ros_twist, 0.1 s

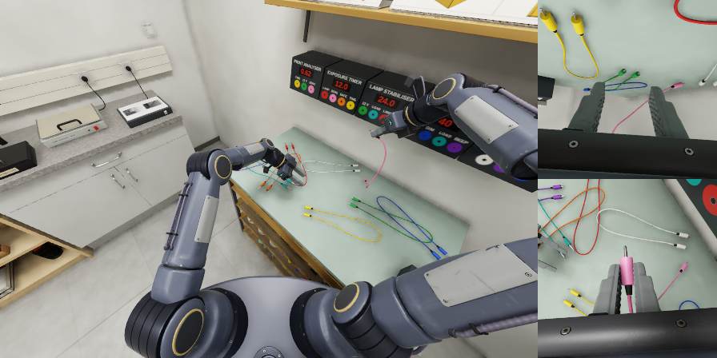R 556 -366 377, 54 18 -82, 31 -95 0, 12. L 575 -150 114, -20 -76 -62, 97 -26 0, 45. Base. Head 0 50. Camera 51 -2 739, 64 0 -77, 0 -100 0

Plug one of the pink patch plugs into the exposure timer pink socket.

right_twist: {linear: {x: -0.007, y: 0.158, z: 0.124}, angular: {x: -0.01, y: 0.01, z: -0.44}}
right_gripper: {position: 0.000}
left_twist: {linear: {x: 0.000, y: 0.000, z: 0.000}, angular: {x: 0.00, y: 0.00, z: 0.00}}
left_gripper: {position: 0.045}
cmd_vel: {linear: {x: 0.000, y: 0.000}, angular: {z: 0.00}}
head: {pan: 0.00, tilt: 0.00}
